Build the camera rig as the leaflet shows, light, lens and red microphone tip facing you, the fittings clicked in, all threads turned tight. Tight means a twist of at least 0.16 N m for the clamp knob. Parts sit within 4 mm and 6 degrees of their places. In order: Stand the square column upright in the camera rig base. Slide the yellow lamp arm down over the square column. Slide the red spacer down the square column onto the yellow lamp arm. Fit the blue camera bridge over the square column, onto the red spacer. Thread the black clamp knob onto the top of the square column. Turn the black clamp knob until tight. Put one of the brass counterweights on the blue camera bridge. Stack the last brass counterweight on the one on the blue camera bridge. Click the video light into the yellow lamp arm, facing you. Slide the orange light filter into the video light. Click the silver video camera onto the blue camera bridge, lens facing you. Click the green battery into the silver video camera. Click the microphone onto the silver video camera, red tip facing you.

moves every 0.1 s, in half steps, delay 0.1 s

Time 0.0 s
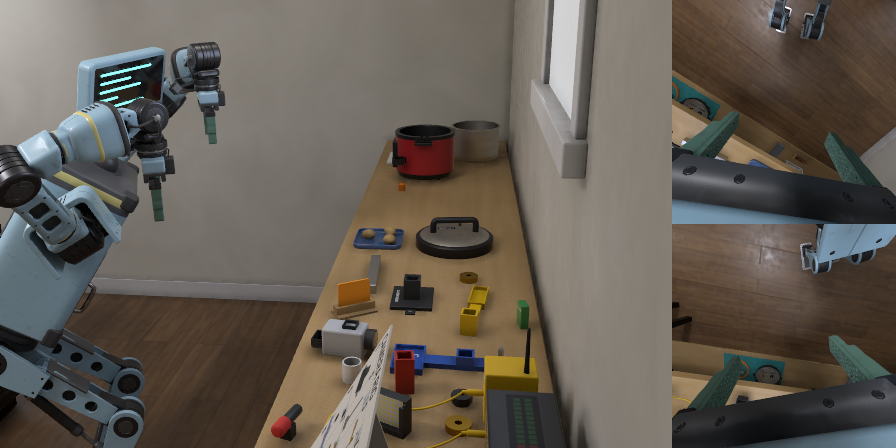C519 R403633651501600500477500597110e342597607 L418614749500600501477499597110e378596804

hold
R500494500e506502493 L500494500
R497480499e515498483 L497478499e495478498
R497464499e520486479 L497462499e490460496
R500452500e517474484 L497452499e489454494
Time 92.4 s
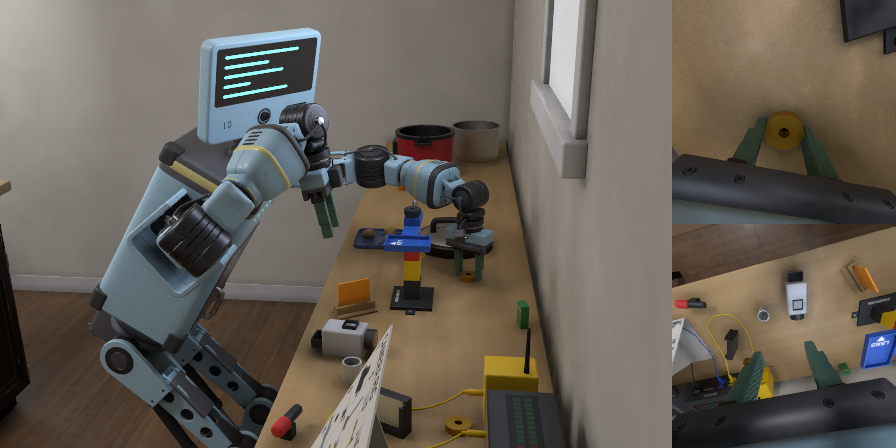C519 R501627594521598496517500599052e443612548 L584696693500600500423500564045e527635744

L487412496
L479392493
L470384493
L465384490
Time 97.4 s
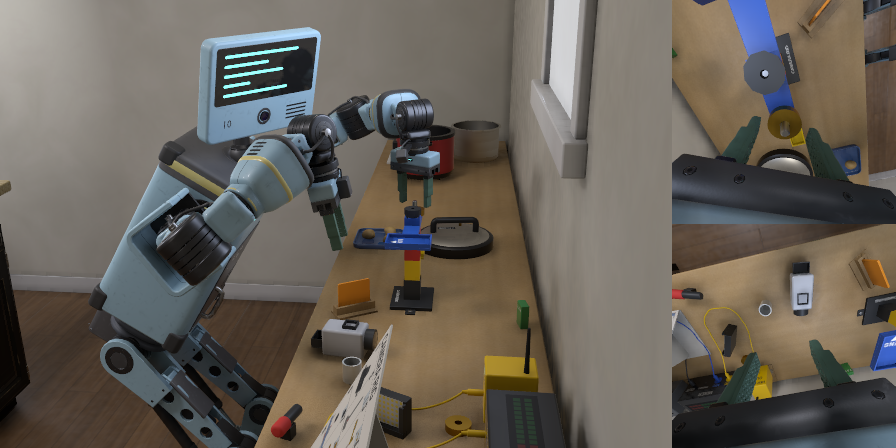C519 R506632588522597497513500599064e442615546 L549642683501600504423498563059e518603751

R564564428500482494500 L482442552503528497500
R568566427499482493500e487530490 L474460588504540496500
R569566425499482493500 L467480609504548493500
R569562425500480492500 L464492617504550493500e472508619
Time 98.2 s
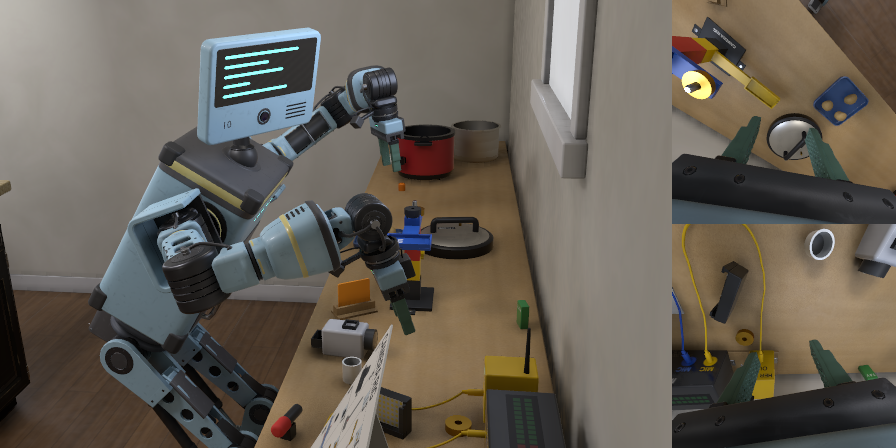C519 R535661555530595505485499599064e443628544 L537630722514599504474500596059e507602786

R571562424500482492500 L466492610501548493500e440542596
R568562429501482493500 L470492595500542494500e442540581
R561560436501484493500 L476490578500534494500e450534561
R548556449501486493500 L482492558500524497500e462524541
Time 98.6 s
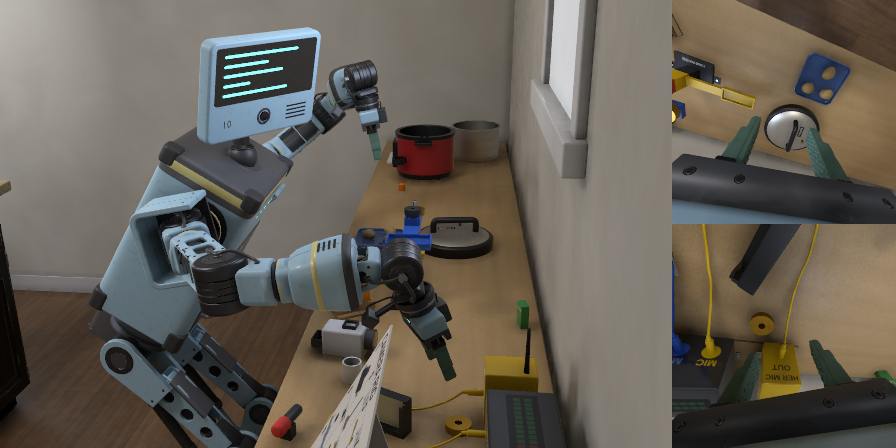C519 R549674539533594510471499596064e453631547 L530628744520598498508501600059e495610807

R533550468500490494500 L487496538501514499500
R518540484 L493496518
R508528494 L497498506
R503518500
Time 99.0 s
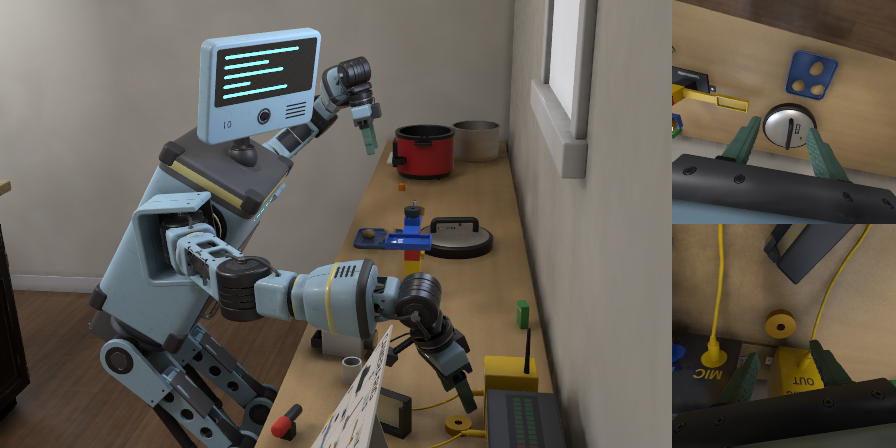C519 R555685532535593513465500594064e462636550 L527627751521598496517500599059e489614813

R501510501
R500506500
hold
hold
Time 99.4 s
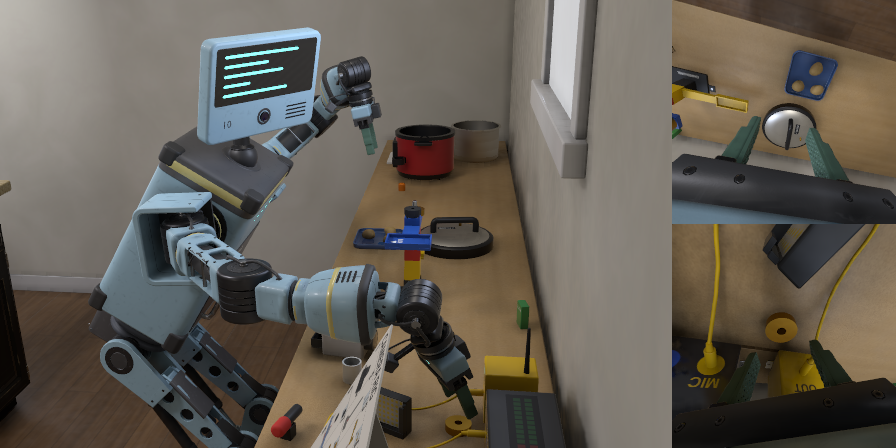C519 R555687532535593513466500594064e462637550 L527627752521598496516500599059e489614813

hold
R497514500
R494530500501498499500
R497540500 L500500500
R500540500500500500500
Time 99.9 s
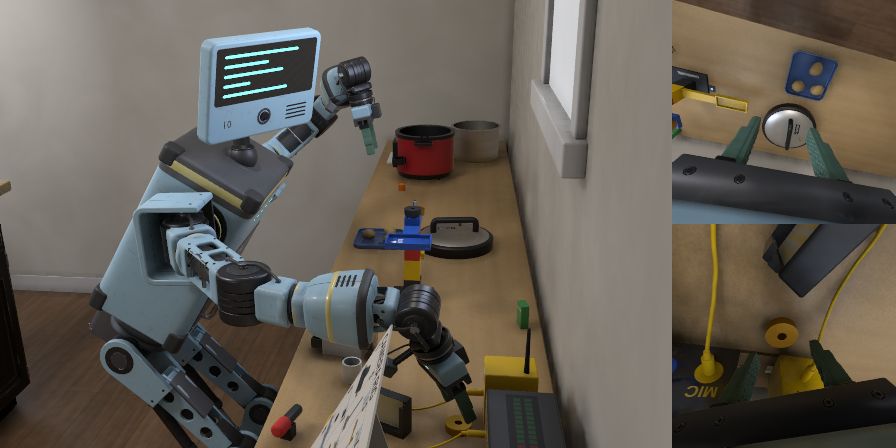C519 R554690532535593513465500594064e461638550 L527627752521598496516500599059e489614813

R501532501
R499522501
R500510500
hold
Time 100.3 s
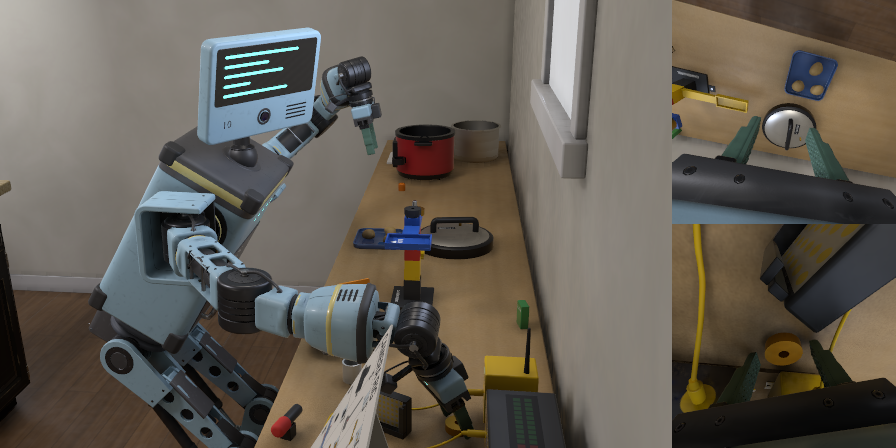C519 R554697532535593513465500594064e461641550 L527627752521598496516500599059e489614813

hold
R500500500500500500469
hold
hold
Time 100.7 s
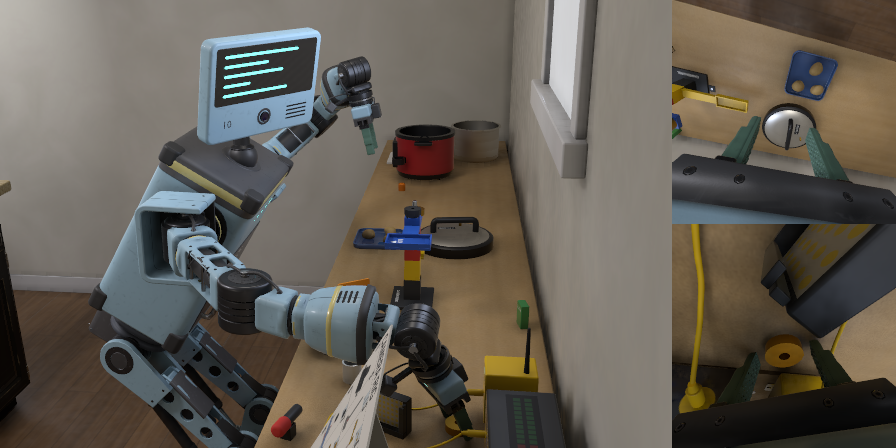C519 R554698532535593513465500594058e461641550 L527627752521598496516500599059e489614813

hold
hold
hold
R499484501
R497464500
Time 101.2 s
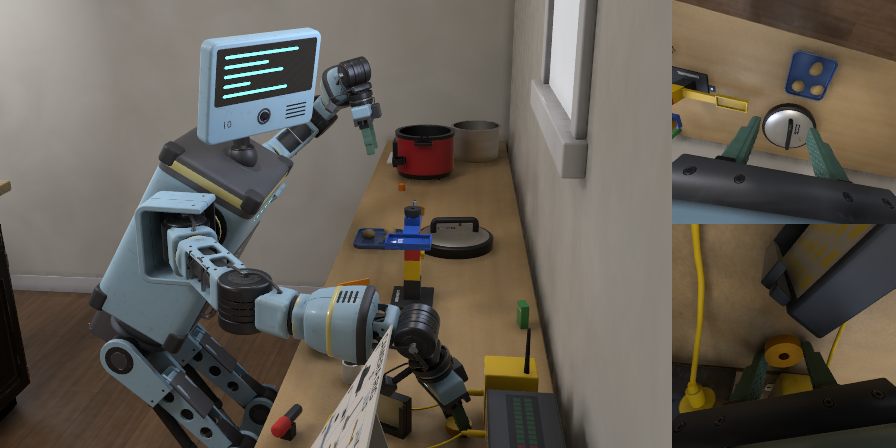C519 R554698532535593513465500594045e461642550 L527627752521598496516500599059e489614813

R486436497500496500500e487468493
R475414500500494500500
R469400523500492500500
R473398552500490500500
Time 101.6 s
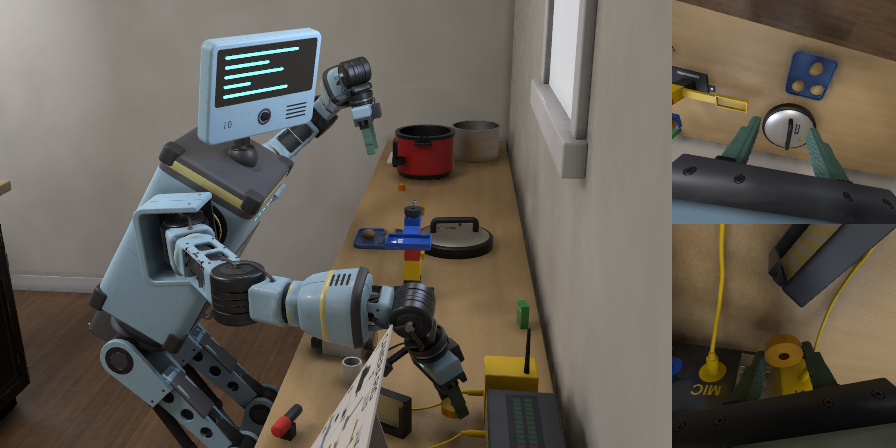C519 R551685532535593514463500593045e458636548 L527627752520598497516500599059e489614813

R483406579500488500500
R491418596501488501500e492472500
R500430607501488501500e507468507
R505438613500488500500
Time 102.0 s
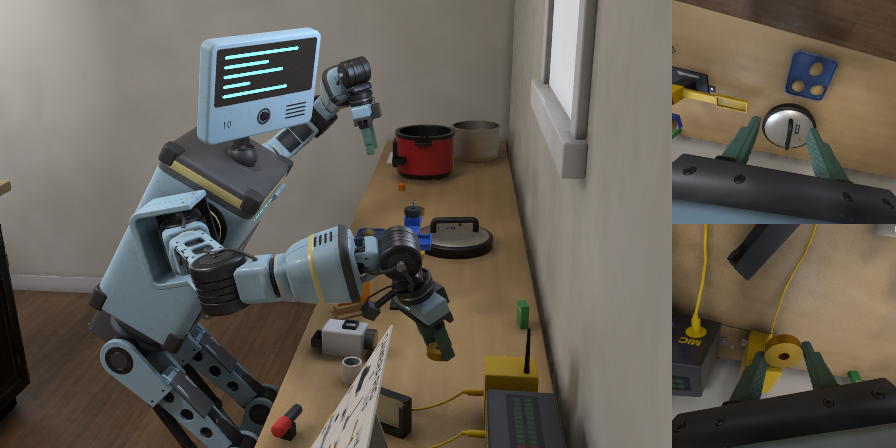C519 R547665547534593516456500590045e453630547 L527627752521598497516500599059e489614813

R508446616500490500500
R510444617501490499500
R510454617501488501500e534472523
R511456619500488500500e540466528
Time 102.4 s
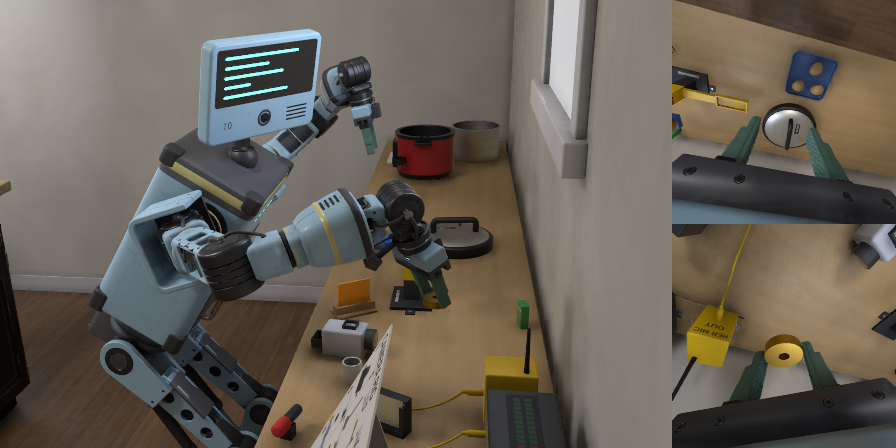C519 R549652572533593519449500586045e458624550 L527627752521598496516500599059e489614813

R513458620500488500500e545470534
R513462620500488500500e547472538
R513462620500490500500e551470545
R511466622500490500500e549470550
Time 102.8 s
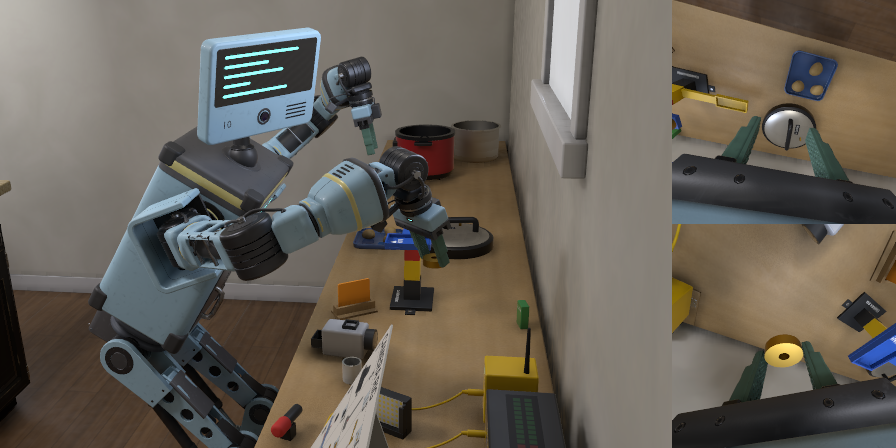C519 R551644595531593522442500582045e468617557 L527627752520598497516500599059e489614813

R510468620500490500500e549470555
R508468622501488499500e549468561
R508470622501488499500e549472567
R507470623500490500500e548472574
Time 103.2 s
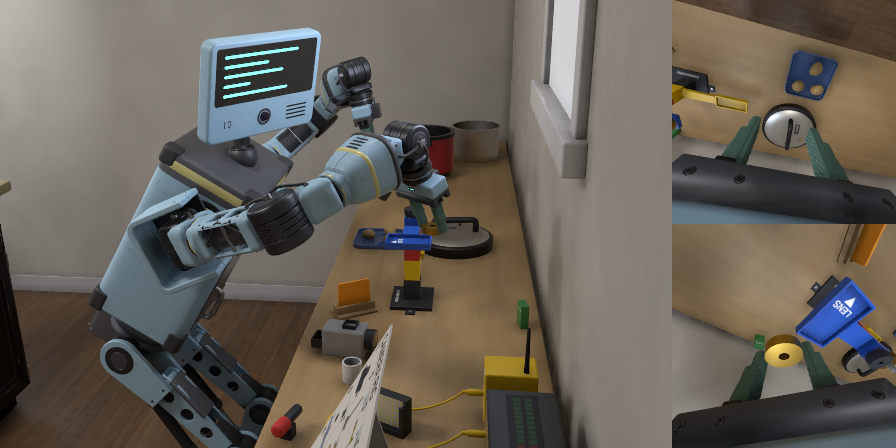C519 R554636626529593524435500576045e479610569 L527627752521598497516500599059e489614813

R505474624500490500500e544474578
R503476624501488499500e541478581
R498480623501488499500e535478584
R494482622500490500500e528476588
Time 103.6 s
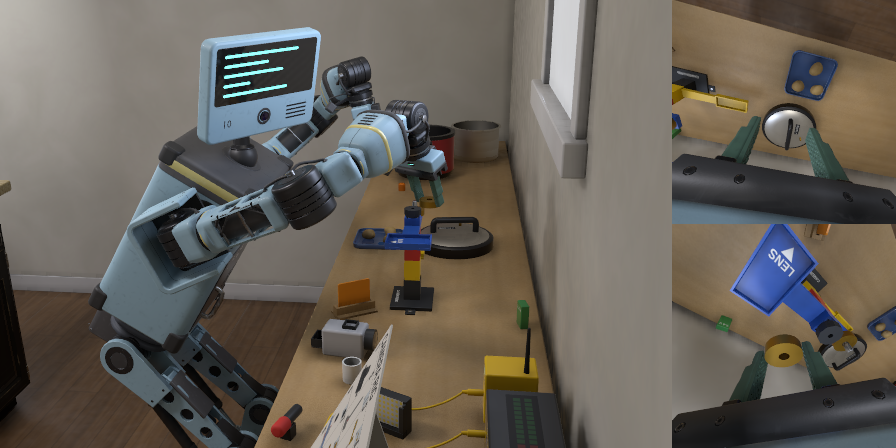C519 R555631653526593527429500570045e489605586 L527627752521598497516500599059e489614813

R488492613500490500500e524484581
R484500600501492499500e518492567
R484514572501494499500e513502541
R486526545e508508520
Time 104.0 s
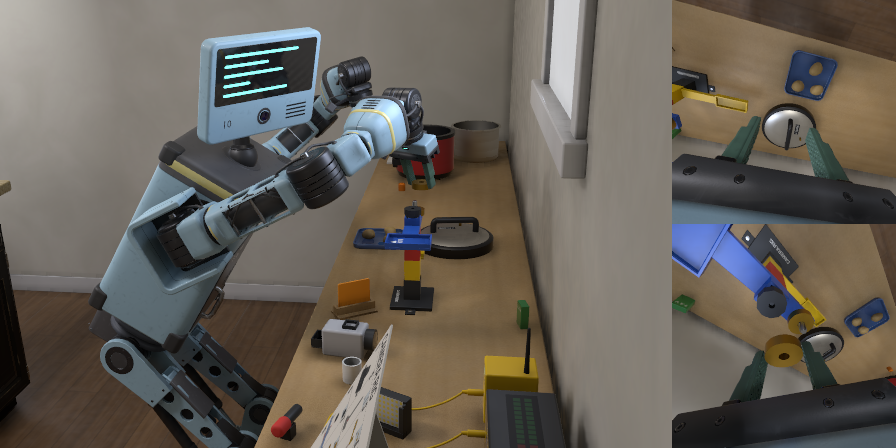C519 R553629678525593529424500565045e494601604 L527627752521598497516500599059e489614813

R491528520e506510503
R497522506e503506497
R499514499
R499508499
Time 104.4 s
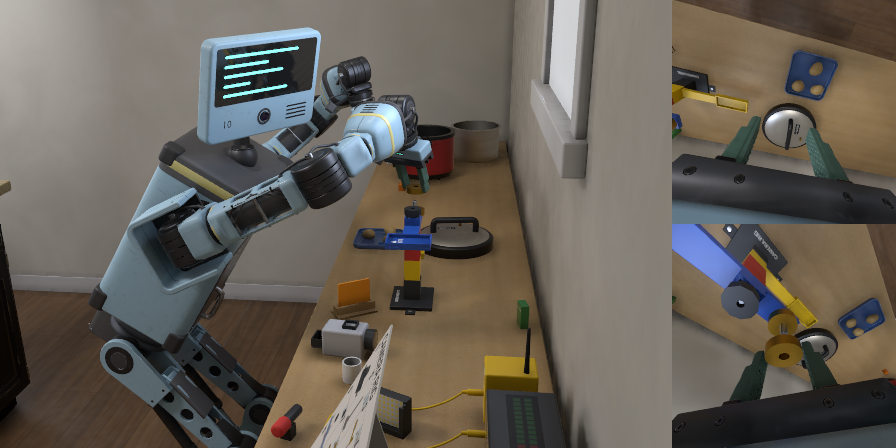C519 R551634684524593529423500564045e495603606 L527627752521598496516500599059e489614813

hold
hold
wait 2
R499506504499500501500
R497514506
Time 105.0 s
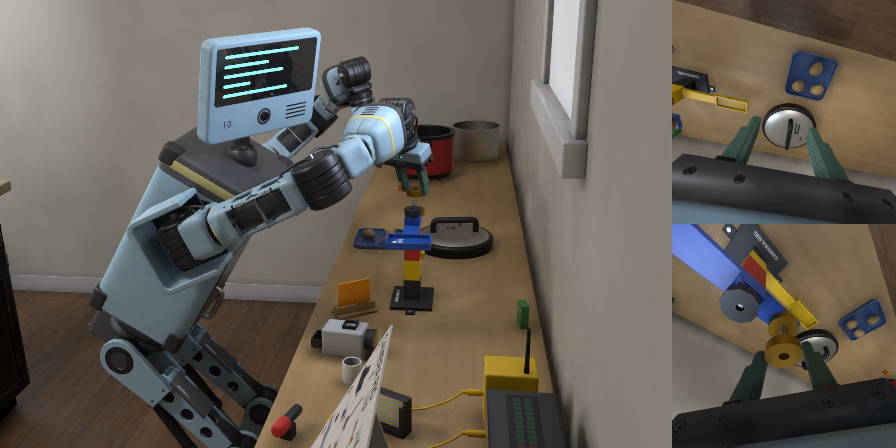C519 R551635684524593529423500564045e496603606 L527627752521598496516500599059e489614813

R497520506497500500500
R499518501
R497516500
R499514499
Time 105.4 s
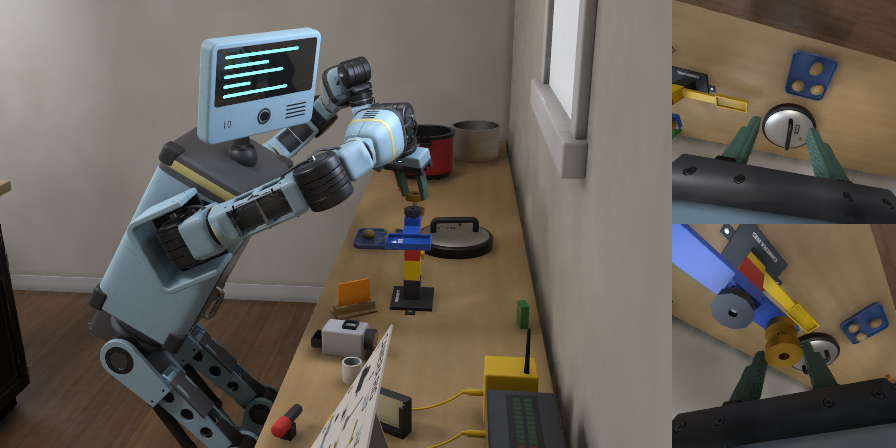C519 R550639685524593528423501564045e496605606 L527627752521598496516500599059e489614813

R501510499
R500506500
hold
hold
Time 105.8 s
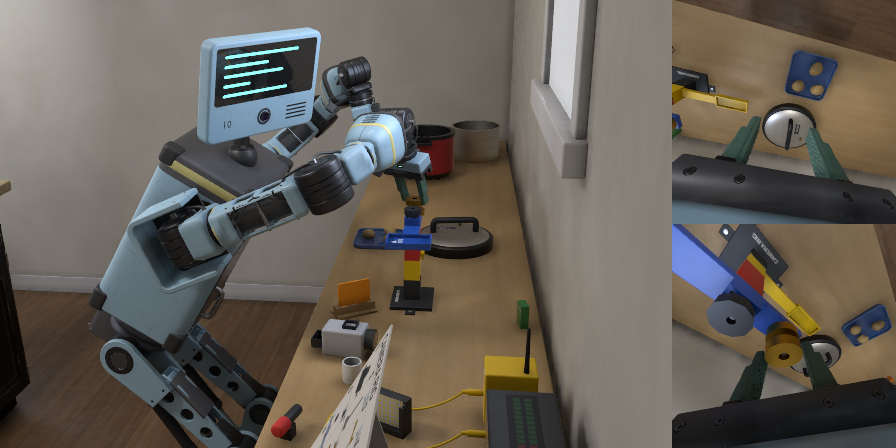C519 R550642685524593528423501564045e497606605 L527627752521598496516500599059e489614813

hold
R500504500
R500508500501500501500
R500512500
R500510500
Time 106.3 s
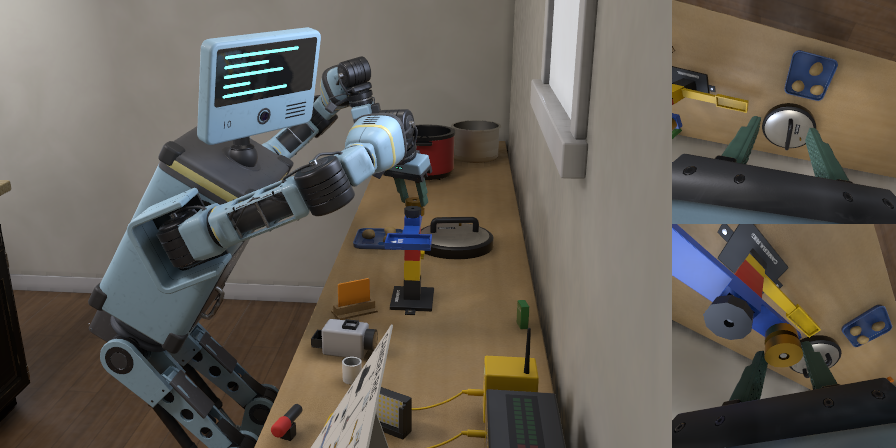C519 R550643685524593528423501564045e497607605 L527627752521598496516500599059e489614813

R500508500
R500504500
hold
hold
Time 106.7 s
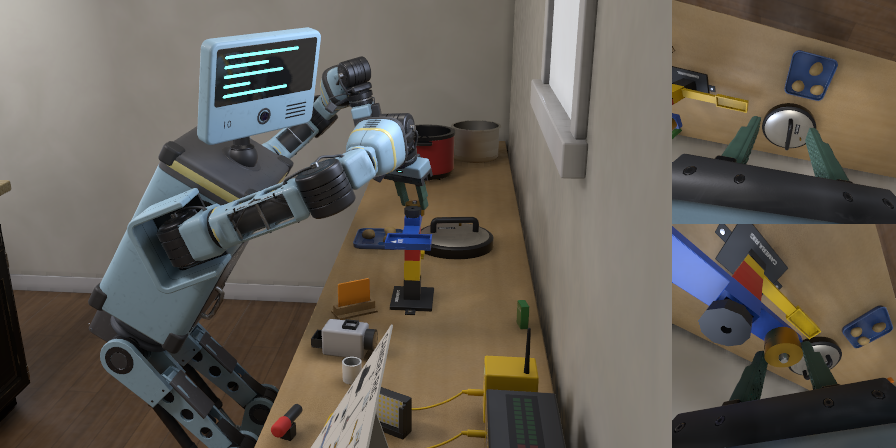C519 R550645685524593528423500564045e497608605 L527627752521598496516500599059e489614813

R500502500500500500514
hold
hold
hold
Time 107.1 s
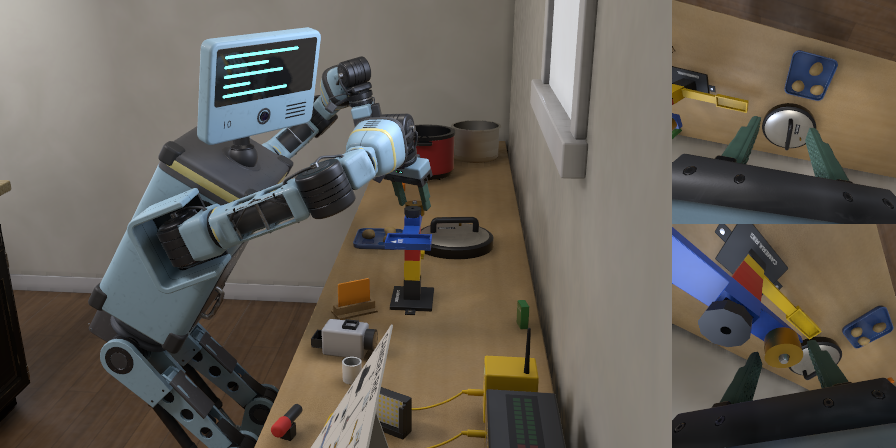C519 R550645685524593528423500564059e497608605 L527627752521598496516500599059e489614813

R497492497
R494476492
R489460480
R483448469e480472477
R480456441500500500483e475480452
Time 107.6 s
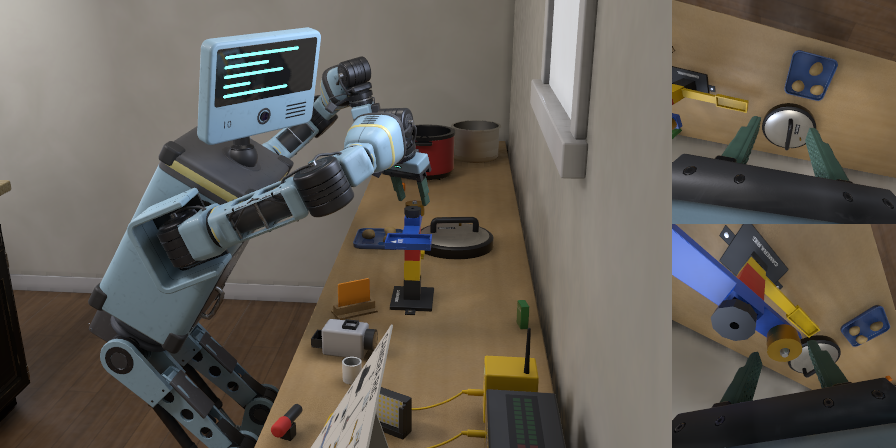C519 R549641684524593528423500564059e496606603 L527627752521598496516500599059e489614813

R476476402e466496418
R476498377e459514397
R478512370e454526394
R479522374e449532401
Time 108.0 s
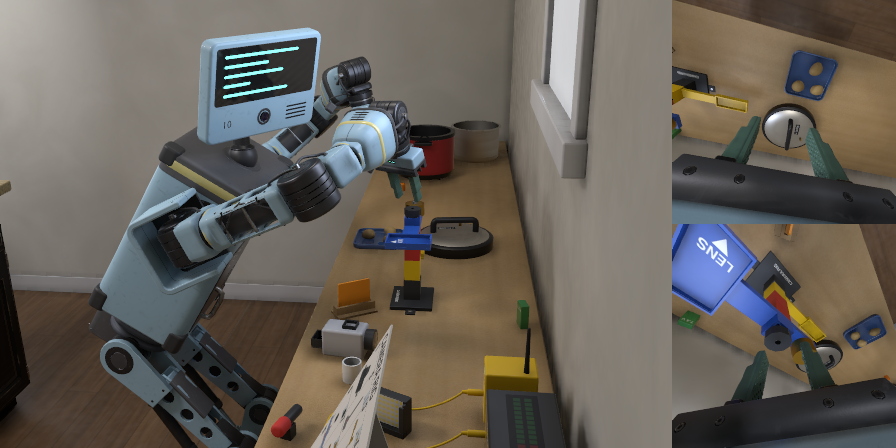C519 R545634667524593528423500564042e489604587 L527627752521598496516500599059e489614813

R480528376e442532408
R479532374
R479534374499504501500
R480534373496518504500
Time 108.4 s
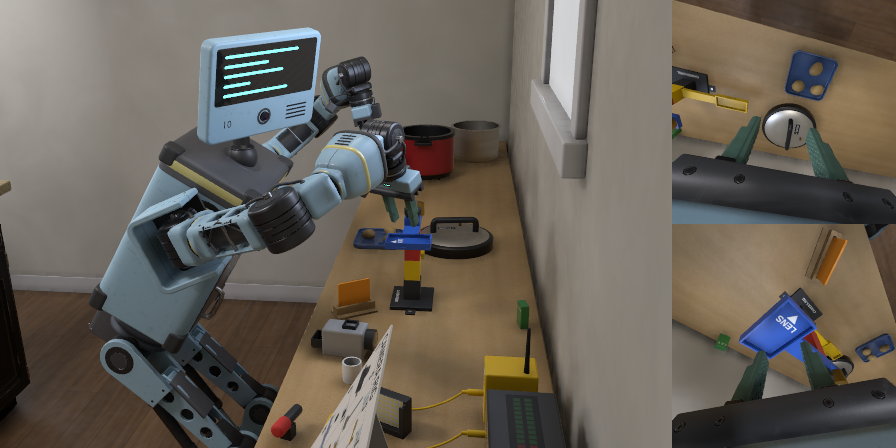C519 R540640636524593528423500564042e476612566 L527627752521598496516500599059e489614813

R480536373491542508500e436520448
R480538373490558513500e438510457
R479536371491562514500e441512463
R478536370491562514500e449518469
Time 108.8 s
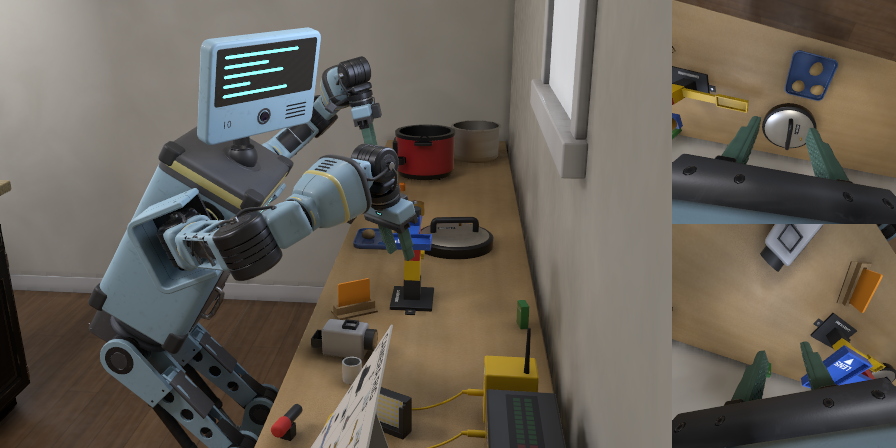C519 R535648608525595517443500582042e462618553 L527627752521598496516500599059e489614813

R479536371494562514500e453520473
R478536373496562516500e459518479
R478538373497562517500e462520482
R476536374499562516500e469518486
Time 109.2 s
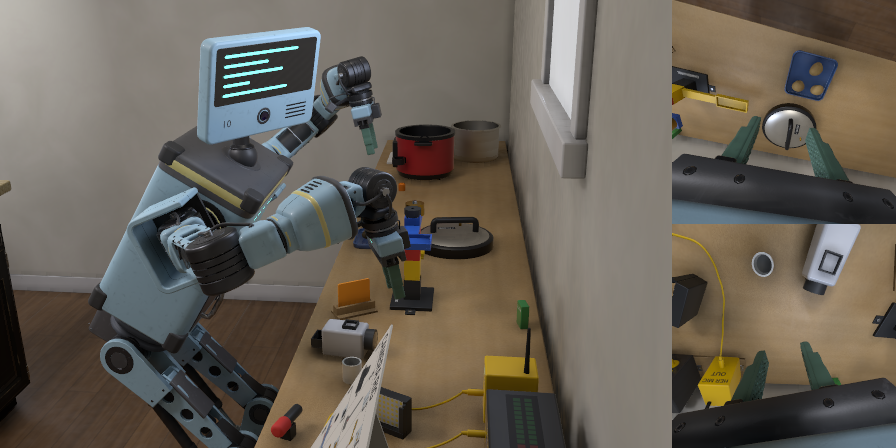C519 R531655583520598504481500598042e451622547 L527627752521598496516500599059e489614813

R475536376501562516500e475514489
R476538383503560514500
R480538395504554513500
R483538415504544510500
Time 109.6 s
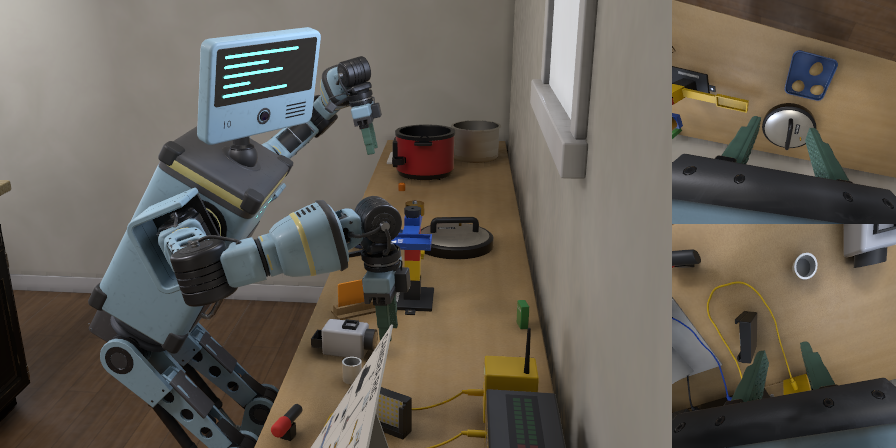C519 R525664552507600498534500594042e446626545 L527627752521598496516500599059e489614813

R489538441503534508500
R494536466501524504500
R499528487501512501500
R500520497500504500500
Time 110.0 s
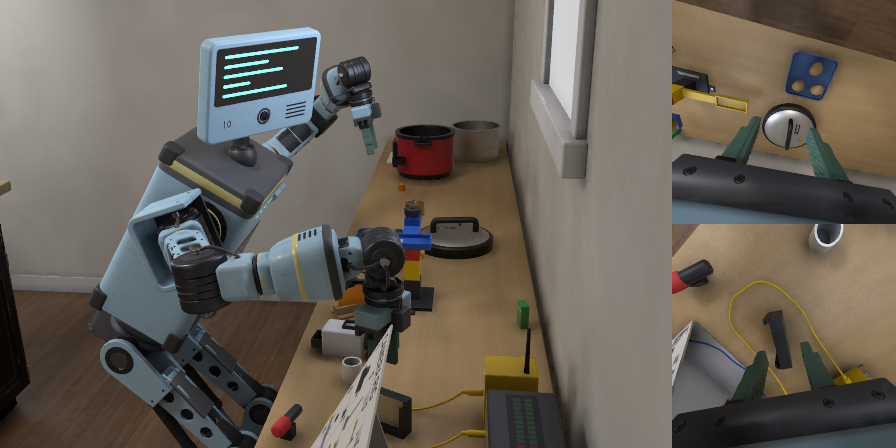C519 R522672538500600500558500581042e445629544 L527627752521598496516500599059e489614813

R501512501
R501506501
hold
hold
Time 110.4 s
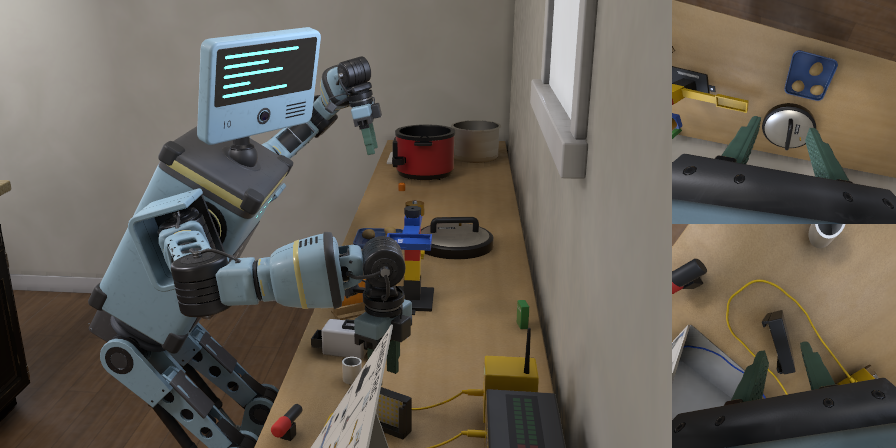C519 R522675538500600500560500580042e445630544 L527627752521598496516500599059e489614813

hold
R501510496
R503522492
R503536492501498501500
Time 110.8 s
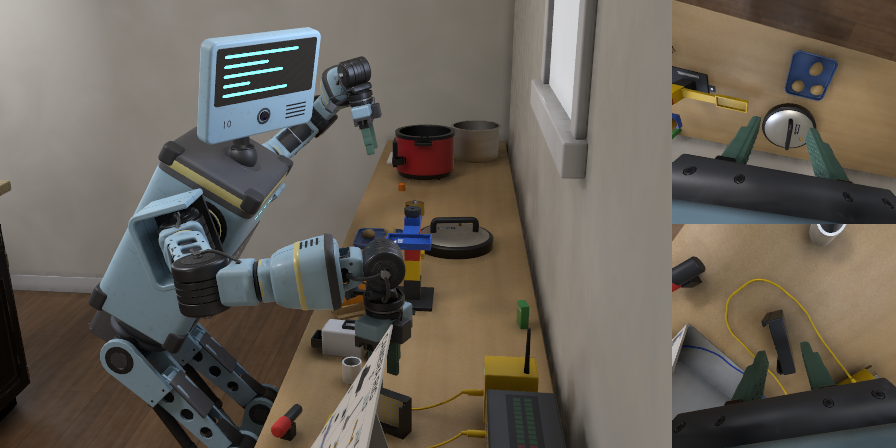C519 R522677537500600500560500580042e445630544 L527627752521598496516500599059e489614813

R503542494
R503540497
R501534499e499504501
R500524500
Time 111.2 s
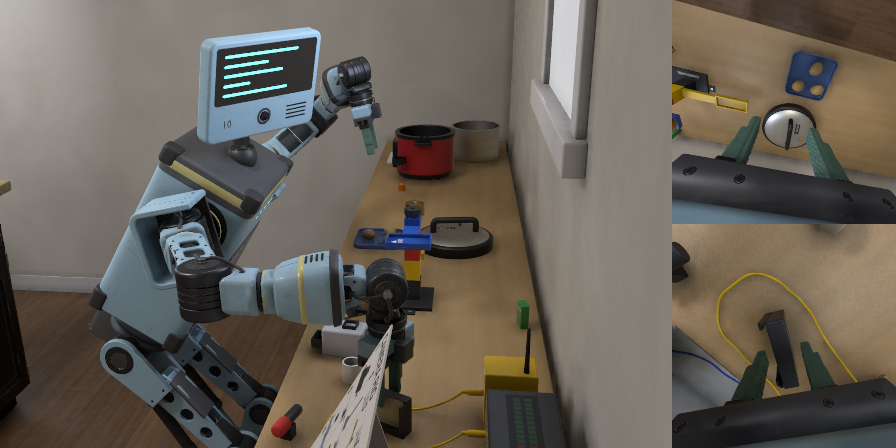C519 R523686536499600500559500581042e446633544 L527627752521598496516500599059e489614813

R500516500
hold
hold
R500498500499500499467
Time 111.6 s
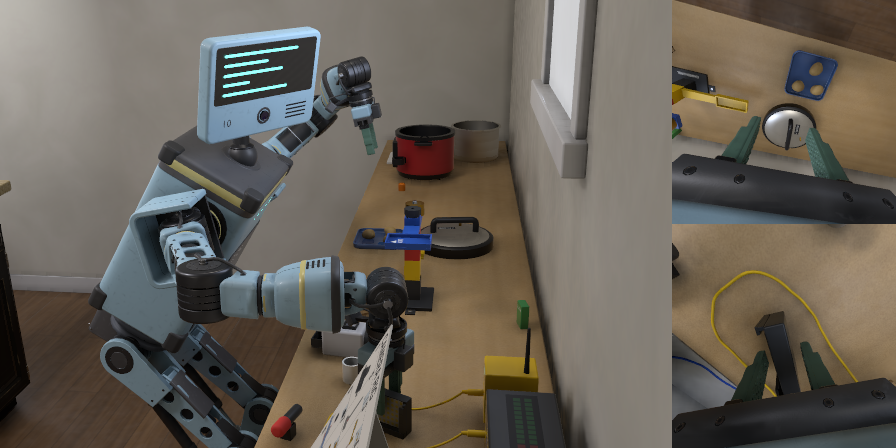C519 R523689536500600500559500581042e446633544 L527627752521598497516500599059e489614813

hold
R500500500500500500500
hold
hold
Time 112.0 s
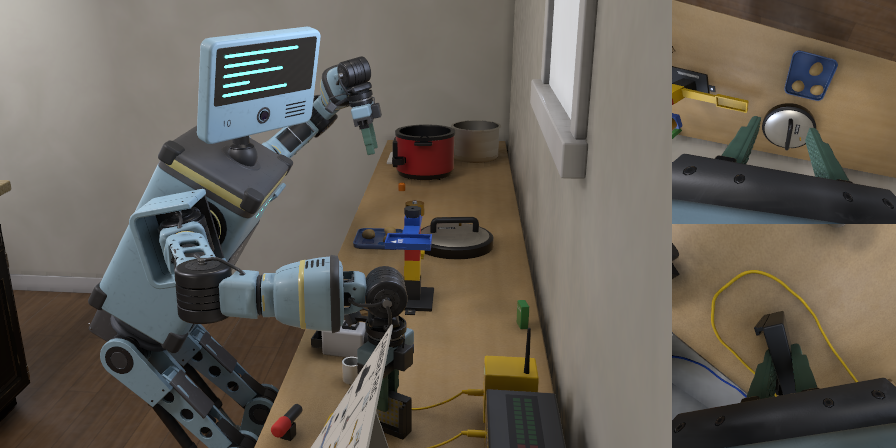C519 R523688536500600500559500581019e445633544 L527627752521598496516500599059e489614813

hold
R500486500
R497468506500502500500
R493450527500508500500
R486440554500514500500
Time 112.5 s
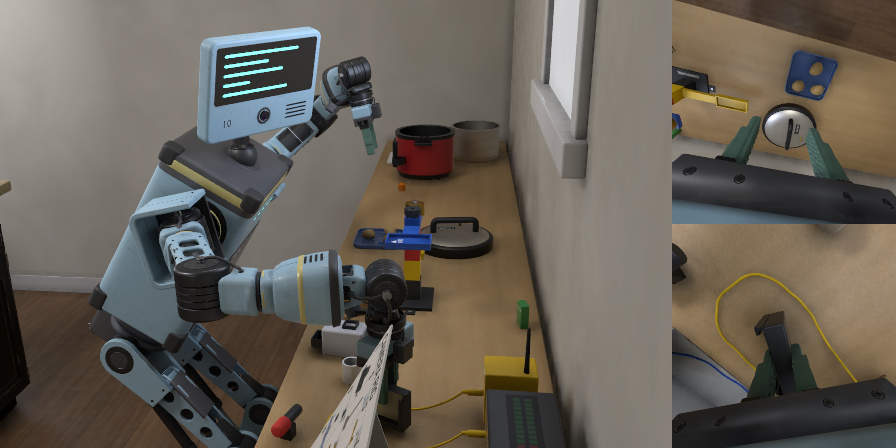C519 R522684537500600500560500580019e445632544 L527627751521598497516500599059e489614813

R479438581500518500500
R473444600501522501500e489478500
R472448607501524501500
R472450607501524501500
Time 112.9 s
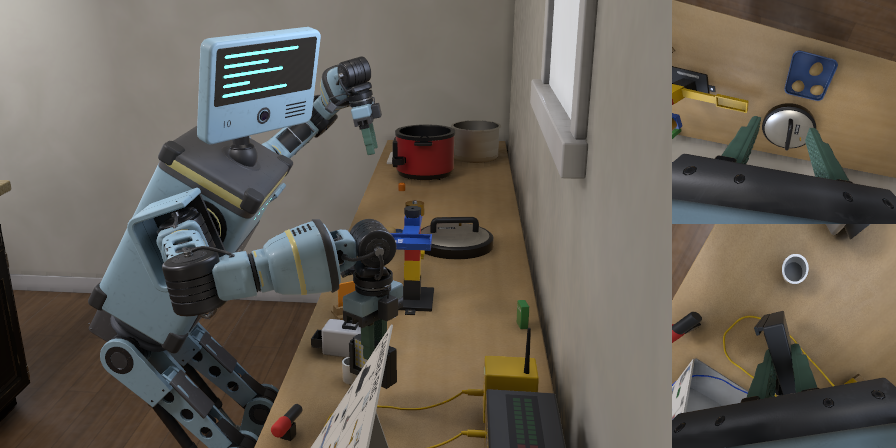C519 R518673552500600500569500572019e442629543 L527627752521598497516500599059e489614813

R470452609501522501500
R472452610500522500500
R472454610500524500500
R470458612501524501500e532464518
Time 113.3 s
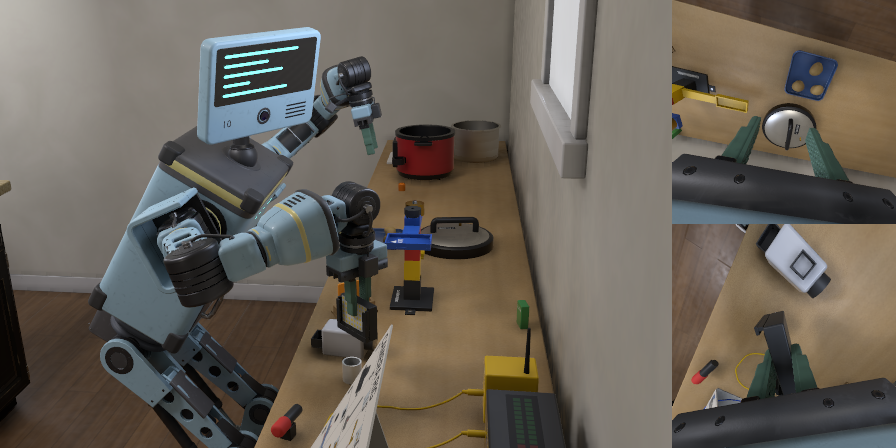C519 R511661579501600499582500557019e444625544 L527627752521598497516500599059e489614813

R472468610501522501500e534462520
R474478605501522501500e535464521
R477490590501518501500
R480500571501514501500
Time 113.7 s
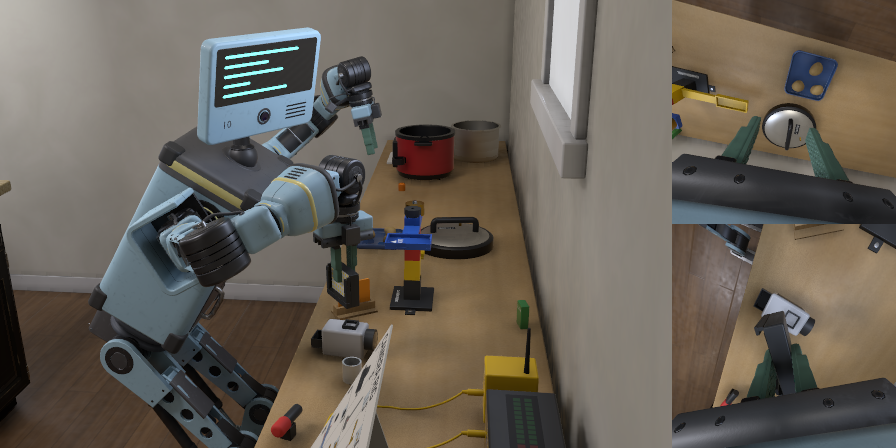C519 R505654602500600499591500542019e451617548 L527627752521598497516500599059e489614813

R489504548501508501500
R493506530
R497504514
hold
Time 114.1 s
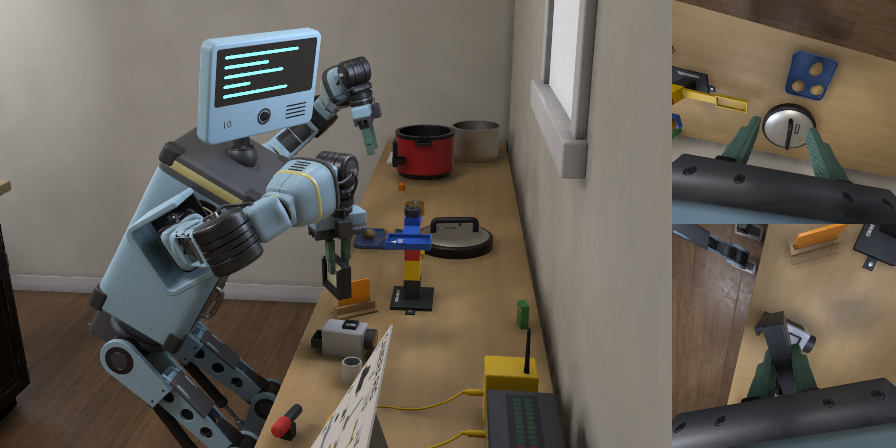C519 R503655611500600500593500538019e456614551 L527627752521598497516500599059e489614813

hold
hold
B500503500
B500509500
R500498503 B500516500
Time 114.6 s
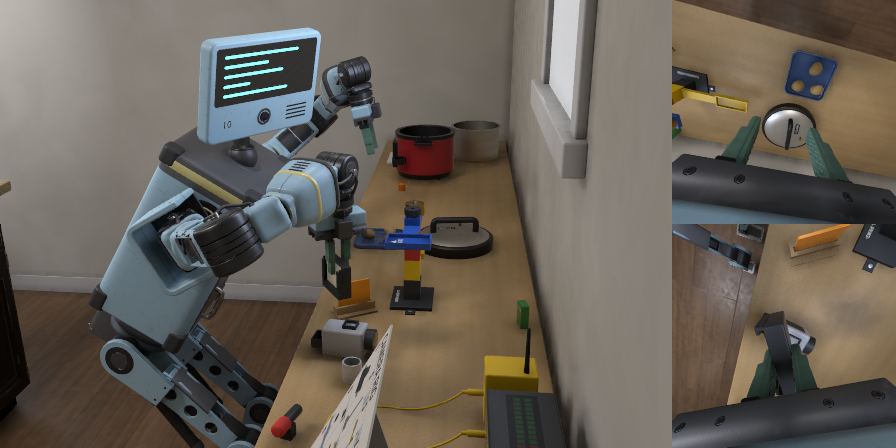C519 R503655612500600500593500538019e456614552 L527627752521598497516500599059e489614814

B501523499
B501528499
B501531500
B501533500
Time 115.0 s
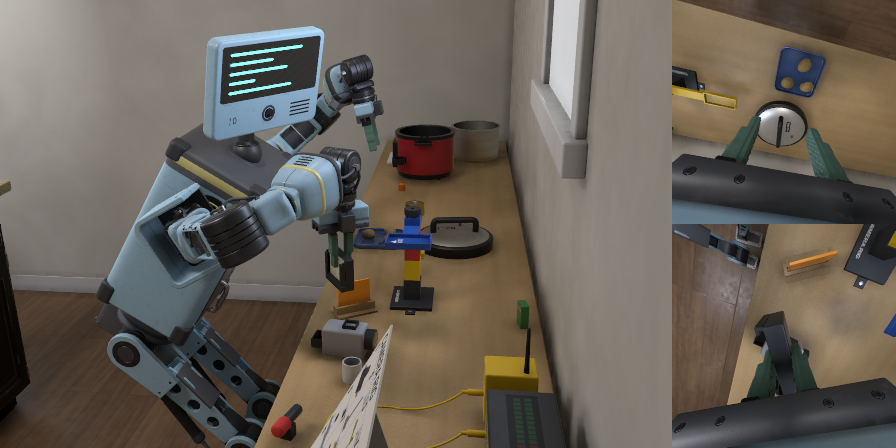C519 R505655622500600500593500538019e458614561 L530627762521598497517500599059e491614822

B501534499
B501533499
B501531499
B500527500
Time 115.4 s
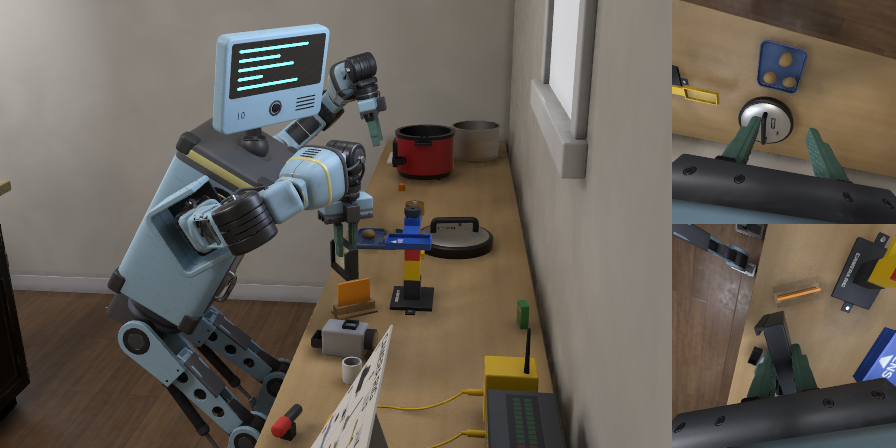C519 R508655637500600500593500538019e460614575 L533627777521598496517500599059e494614837

B500522500
B500516500
B501509499
hold
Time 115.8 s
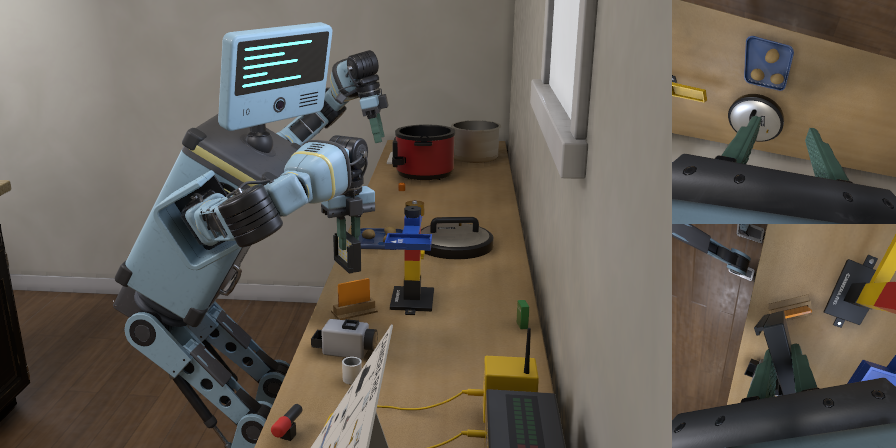C519 R509655646500600500593501538019e462614585 L534627786521598496517500599059e496614847

hold
hold
hold
hold
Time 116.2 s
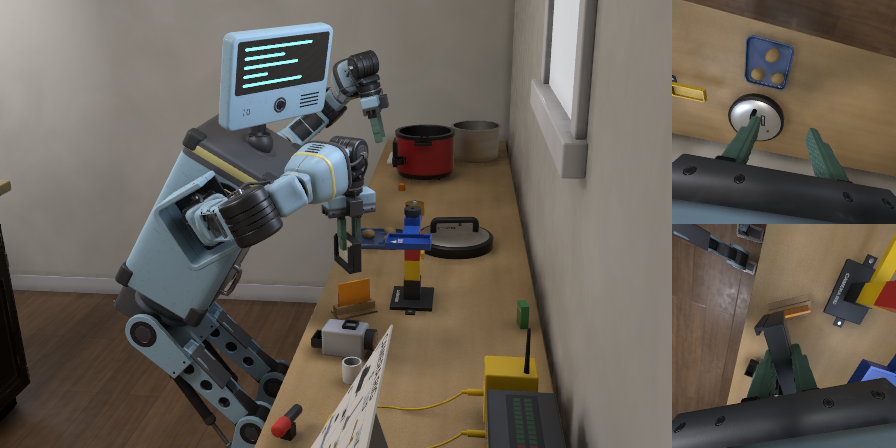C519 R509655645500600500593500537019e462614585 L534627785521598496517500599059e496614847

hold
hold
R509498523500502500500
R517496551500506500500
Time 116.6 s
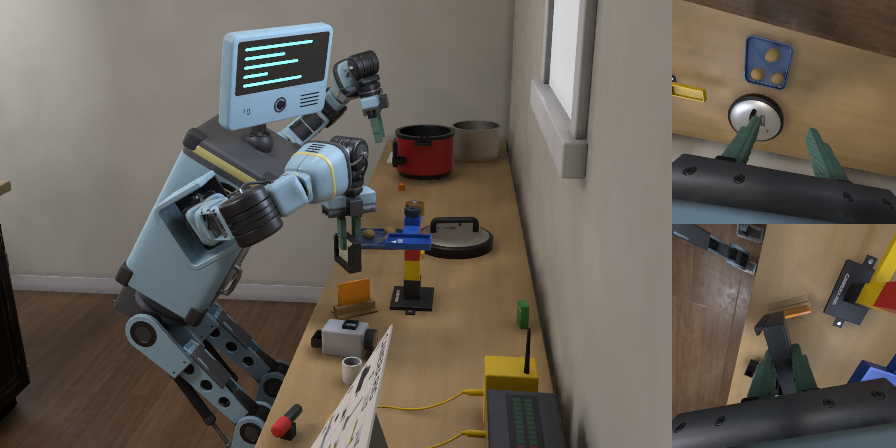C519 R510655646500600500593500537019e462614586 L534627785521598496517500599059e496614847

R524496578500510500500
R530496597500516500500
R530498614500518500500e578458580
R527498623500518500500
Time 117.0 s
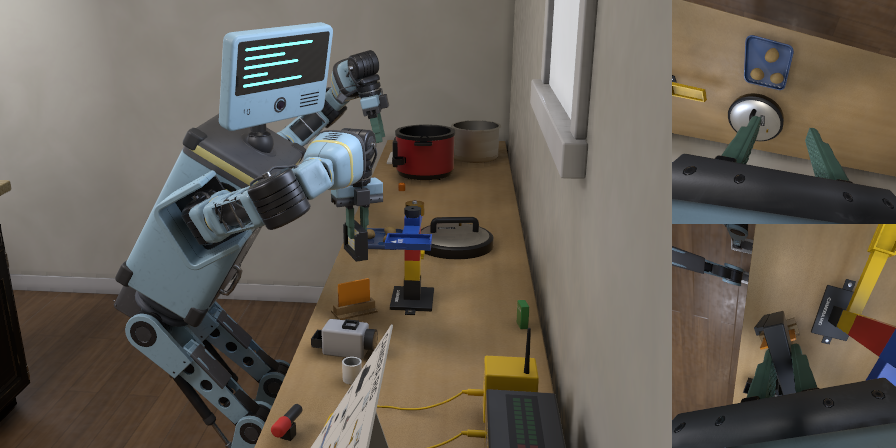C519 R515655664499600500596501528019e475609595 L535627785521598496517500599059e496614847

R523500627501520499500
R520502630501520499500
R519502629501520499500e556474612
R522502626501520499500e547478614
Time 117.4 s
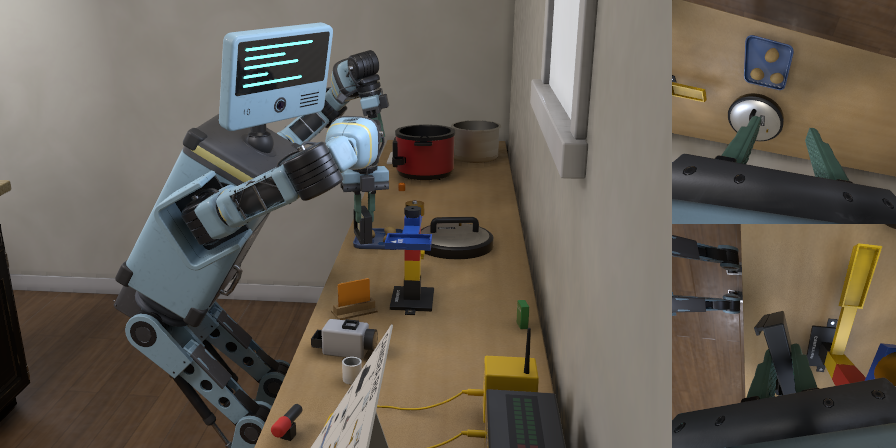C519 R520655689499600500599501516019e491602617 L534627785521598496517500599059e496614847

R534504621501520499500e543490619
R553506609500520500500e536502614
R585506562500520500500e529516585
R612504512501520499500e521524549
